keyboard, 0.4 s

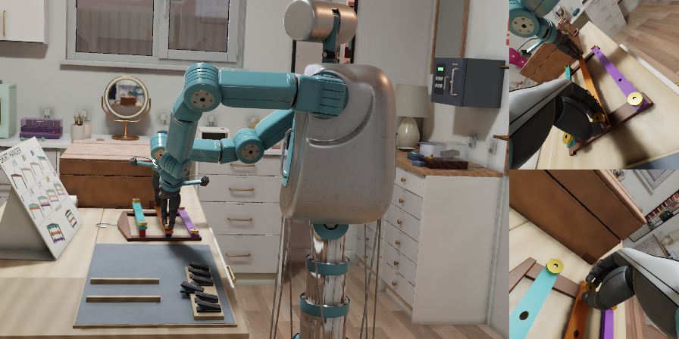R -295 481 2293, 0 100 0, 0 0 100, 17, tips 15 31 124, 24 63 125, 6 63 125. L -221 481 1982, -1 100 -1, 33 -1 -94, 16, tips 16 -31 124, 24 -61 125, 6 -63 125. Base. Camera 530, 1 15 99, 100 -5 0

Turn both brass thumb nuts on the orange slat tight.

R> q26 z5 thumb 0 -10 2 index 1 7 1 middle 0 6 2 L> r1 w1 q23 z6 thumb 0 13 3 index 1 -8 1 middle 0 -8 2
